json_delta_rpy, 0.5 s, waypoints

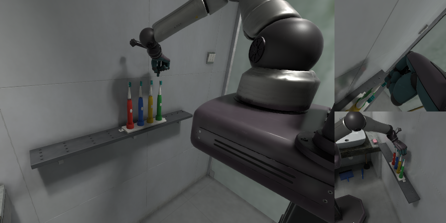R 634 -174 285, 19 -20 -96, 34 -90 26, 0, tips 21 44 80, 18 46 124, 6 43 75, -10 40 66, -22 39 60. Base. Camera -24 394 415, 66 -66 -37, -69 -72 6

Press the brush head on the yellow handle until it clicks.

{"arm": {"position": {"x": 3.0, "y": 44.6, "z": -12.9}, "rotation": {"roll": 0.4, "pitch": 1.0, "yaw": 0.0}, "thumb": {"thumb_x": -0.1, "thumb_y": -0.1, "thumb_z": -0.1}, "index": {"index_x": -0.7, "index_y": 1.4, "index_z": 0.2}, "middle": {"middle_x": 0.0, "middle_y": 0.5, "middle_z": 0.4}, "ring": {"ring_x": 0.0, "ring_y": 0.0, "ring_z": -0.1}, "little": {"little_x": 0.4, "little_y": 0.0, "little_z": 0.1}}, "base": {"forward": 0.0, "left": 0.1, "turn_left": 0.0}}
